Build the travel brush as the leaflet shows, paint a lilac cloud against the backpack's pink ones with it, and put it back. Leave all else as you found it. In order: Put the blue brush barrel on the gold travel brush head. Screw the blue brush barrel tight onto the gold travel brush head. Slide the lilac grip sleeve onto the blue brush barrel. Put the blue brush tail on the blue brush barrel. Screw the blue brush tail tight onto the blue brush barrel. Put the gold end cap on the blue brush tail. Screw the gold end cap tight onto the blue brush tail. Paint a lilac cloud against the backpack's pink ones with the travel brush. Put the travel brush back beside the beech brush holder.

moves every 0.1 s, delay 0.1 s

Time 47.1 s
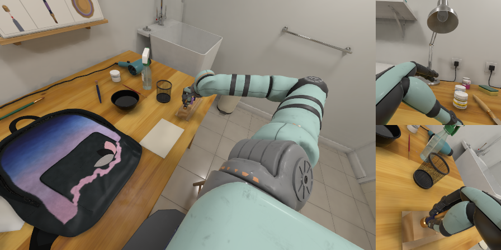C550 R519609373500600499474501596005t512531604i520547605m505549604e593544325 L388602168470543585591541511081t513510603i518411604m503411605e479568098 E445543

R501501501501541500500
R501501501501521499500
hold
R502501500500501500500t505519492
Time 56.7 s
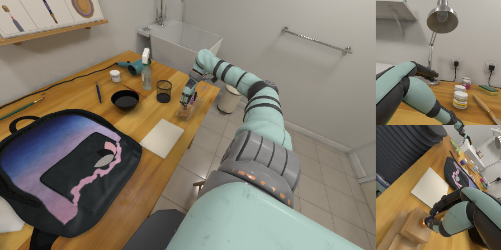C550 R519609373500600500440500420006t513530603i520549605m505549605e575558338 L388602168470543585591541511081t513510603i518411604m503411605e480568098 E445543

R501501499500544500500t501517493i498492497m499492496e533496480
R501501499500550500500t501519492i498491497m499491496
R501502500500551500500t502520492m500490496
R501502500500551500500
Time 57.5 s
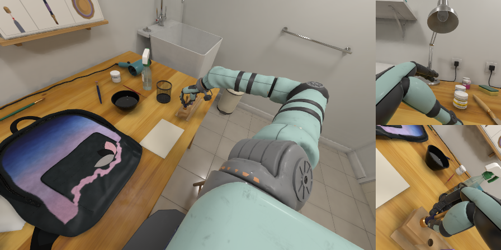C550 R519610374502600500408501539005t512531603i520548605m505549605e596546324 L388603168470543585591541512081t513510603i518411604m503411605e479569098 E445543

R500502499500544501500
R500502500500547501500
R500502500501550500500
R500502500501551500500
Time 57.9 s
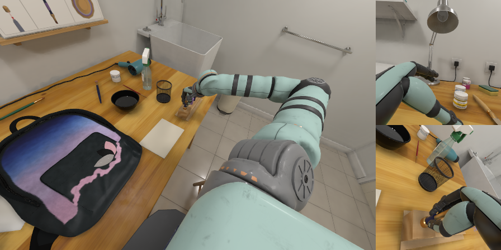C550 R519609373500600499462501593005t512531603i520548605m505549605e595544324 L388602168470543585591541512081t513510603i518411604m503411605e479569098 E445543

R500502500500550500500
R501501501500534500500
R501501501501513499500
R501501500500503499500
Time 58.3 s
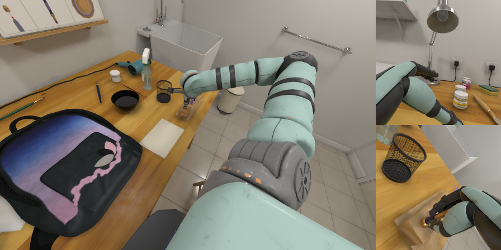C550 R519609373499600500518500598005t511531603i520548605m505549605e580533333 L388603168470543585591541512081t513510603i518411604m503411605e480569098 E445543

hold
hold
Rt503516494i498493497m500491496
R501500500t501507498i499497499m500496498
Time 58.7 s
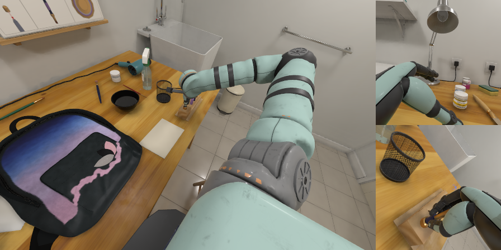C550 R519609373500600500521500598005t511531603i520548605m505549605e578532334 L388603168470543585591541512081t513510603i518411604m503411605e480569098 E445543

Rt500499500i500501500m500501500
R501499500500496500500t500499500i500501500
R501499500499478500500t500499500i500502500m500502500
R501499499499460501500t500498500i500502500m500503500e543537478
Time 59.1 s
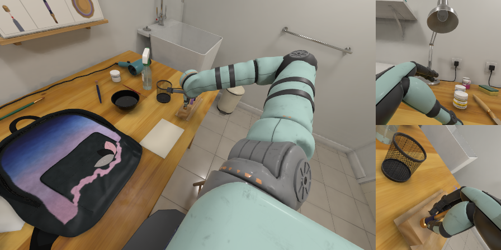C550 R519609373501600500513500599009t511529604i520549605m505550605e580533333 L388603168470543585591541511081t513510603i518411604m503411605e480568098 E445543

R502499499500451501500t500497500i500504500m500504500
R502499499501449501500t500496500m500504500
R501499499500451501500t500498500
R501498500500452500500t501498500i500502500
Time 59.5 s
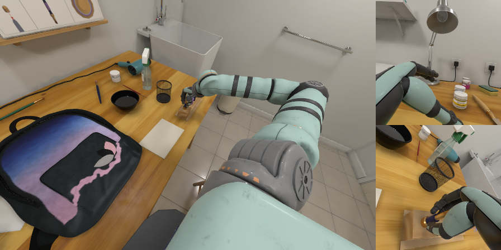C550 R519610373501600499444501583016t511525604i520553605m505554605e595546324 L388602168470543585591541511081t513510603i518411604m503411605e479568098 E445543

R501497501500453501500
R500497501500453501500
R500497501500451502500
R500497500500449502500
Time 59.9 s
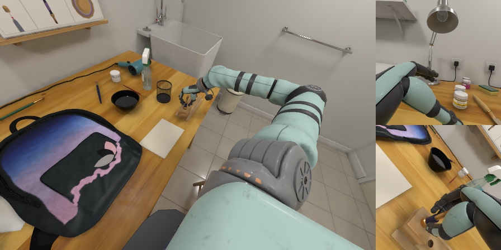C550 R519609373502600500406502535018t512524604i520554605m505555605e596549323 L388603168470543585591541511081t513510603i518411604m503411605e479569098 E445543

R499497499500449501500t500499501
R499498499500449500500
R500497500500448500500
R500497500500449500500
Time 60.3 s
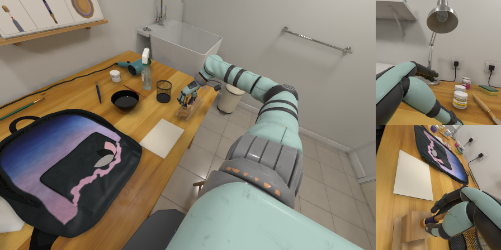C550 R519609373500600500413500450019t512523605i520555605m505555605e586556331 L388602168470543585591541511081t513510603i518411604m503411605e479569098 E445543

R500497500500465500500
R501497500500485500500
hold
R501498498
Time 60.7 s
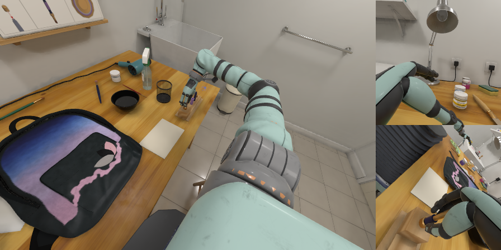C550 R519609373499600500441500419019t512523605i520555605m505555605e575558338 L388602168470543585591541511081t513510603i518411604m503411605e480568098 E445543

hold
Rt501502500
Rt501506500i500497501m500496501
hold
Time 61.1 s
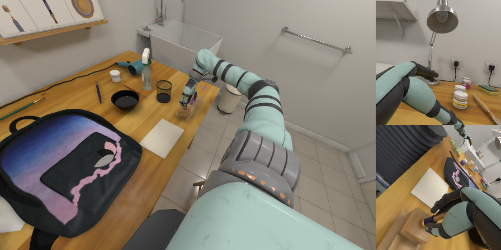C550 R519609373500600500442500419018t512524605i520555605m505555605e575558338 L388602168470543585591541511081t513510603i518411604m503411605e480568098 E445543

Rt500506500i500496500m500495500
Rt500503500i500496500
Rt500507498i499495499m500496498
Rt501515494i498492497m500492496
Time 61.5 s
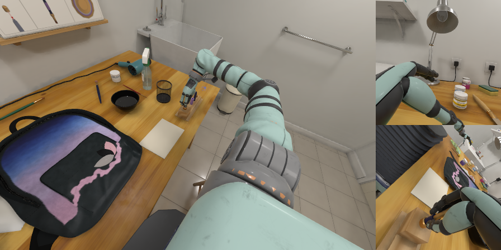C550 R519609373500600500442500419009t513529605i520551606m505551606e575558338 L388602168470543585591541511081t513510603i518411604m503411605e480568098 E445543

Rt502519492i498491497m500491496
Rt502517493
Rt502519492i498491496m499490496
Ri498490496
R500500499
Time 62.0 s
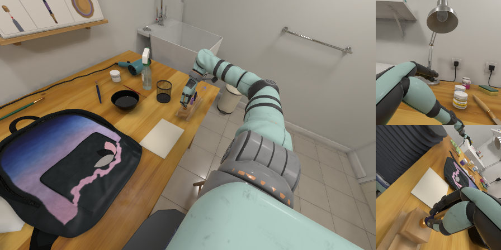C550 R519609373500600500442500419006t513531604i520549605m506550605e575558338 L388602168470543585591541511081t513510603i518411604m503411605e480568098 E445543

R500501499500501500500
R501501499500516500500
R501502499500536500500
R501501499500547500500e534494479
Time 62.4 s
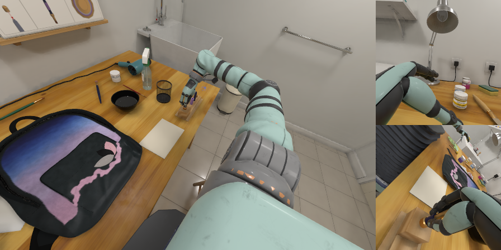C550 R519609373500600500434500425005t513531604i520549605m505549605e577557337 L388603168470543585591541511081t513510603i518411604m503411605e480568098 E445543

R501501499500551500500
R501502500500552500500
R501502500500551500500
R501502500500549500500t502518493i498492497m500492496
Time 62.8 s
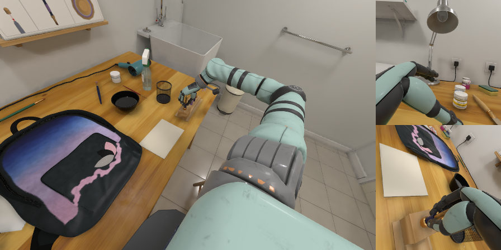C550 R518610374501600500400501491005t513531604i520549605m505549605e590553328 L387603168470543585591541511081t513510603i518411604m503411605e479569098 E445543

R501502500501546501500
R500502499500543501500e503481495
R499502498500542501500e503506497
R500502499500544500500e500515501
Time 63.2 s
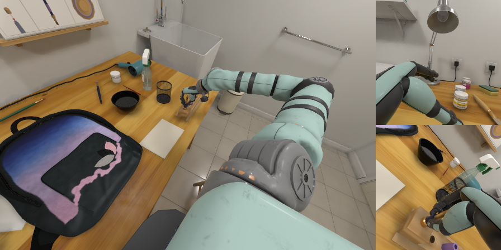C550 R519610374501600499418501558005t513531604i520549605m505549605e596542324 L388603168470543585591541512081t513510603i518411604m503411605e479569099 E445543

R500502500501547500500
R500502500501549500500t503519492i499491497m500491496
R500502500500551500500
R500502501500548500500
